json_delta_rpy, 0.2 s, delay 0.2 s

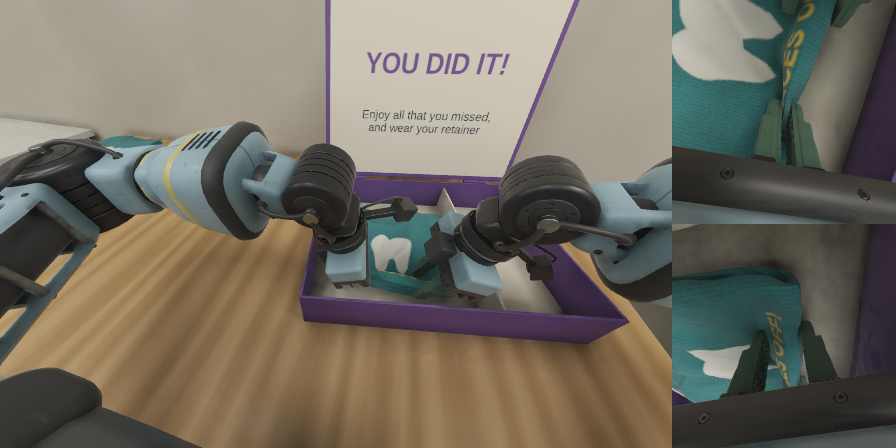R 488 -61 31, 7 34 -94, -98 -17 -14, 30. L 477 33 31, 19 -28 -94, -97 -18 -14, 7. Base. Head 15 42. Camera 241 21 360, 72 19 -67, 26 -97 0

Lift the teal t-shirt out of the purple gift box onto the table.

{"right": {"position": {"x": -0.1, "y": 0.2, "z": -0.7}, "rotation": {"roll": 0.0, "pitch": 0.0, "yaw": -0.2}, "grip": 0.09}, "left": {"grip": 0.05}}
